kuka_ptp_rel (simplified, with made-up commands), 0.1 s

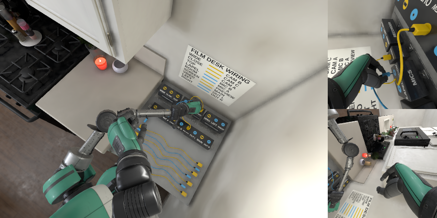R joints 152 -3 -50 44 102 -87 -53, 406 135 583, 70 24 -67, -32 95 1, 10, tips 15 29 125, 15 65 125, 6 44 74, -10 40 66, -21 39 60. L joints 122 22 -122 62 69 -27 -4, 810 152 106, 63 44 -64, -60 80 -4, 1, tips 17 -35 124, 17 -56 126, 7 -45 62, -10 -43 55, -22 -42 51. Torso joints 169. Base. Camera 355 17 1028, 29 22 -93, 77 -63 8

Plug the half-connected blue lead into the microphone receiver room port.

R: PTP_REL {A1 0.04, A2 -0.06, A3 -0.01, A4 -0.05, A5 -0.01, A6 0.00, A7 0.00}
R: GRIP(9.7)
L: PTP_REL {A1 -0.07, A2 0.11, A3 -0.06, A4 0.20, A5 -0.39, A6 0.09, A7 0.38}
L: GRIP(0.0)
